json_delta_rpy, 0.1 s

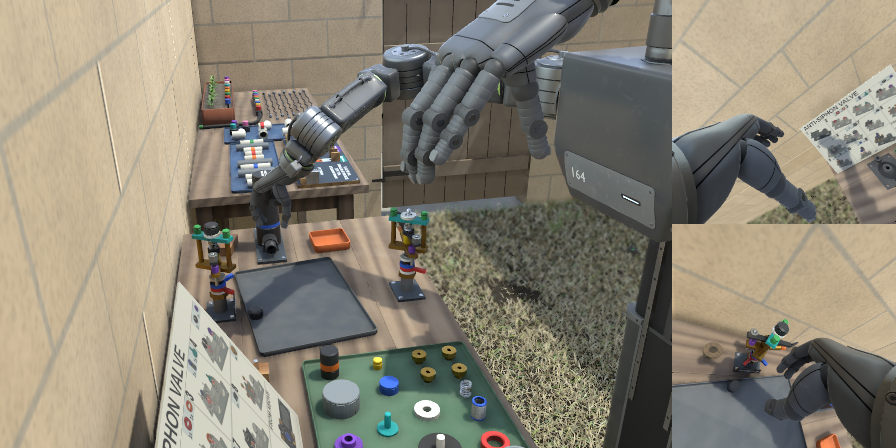R 571 -352 1059, 0 3 -100, 75 -67 -2, 36, tips 13 15 105, 20 63 105, 5 64 105, -8 34 56, -18 33 50. L 543 339 1389, 0 0 -100, -100 0 0, 81, tips 13 10 103, 18 -89 104, 3 -90 105, -11 -90 102, -24 -88 86. Base. Camera 757 708 1522, -26 -88 -40, -96 29 -3

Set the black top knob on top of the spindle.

{"right": {"position": {"x": 3.4, "y": -0.3, "z": -21.6}, "rotation": {"roll": 0.0, "pitch": 0.2, "yaw": -6.8}, "grip": 0.45, "ring": {"ring_x": 0.0, "ring_y": 0.0, "ring_z": -1.1}}, "left": {"position": {"x": -0.1, "y": 0.4, "z": 0.0}}}
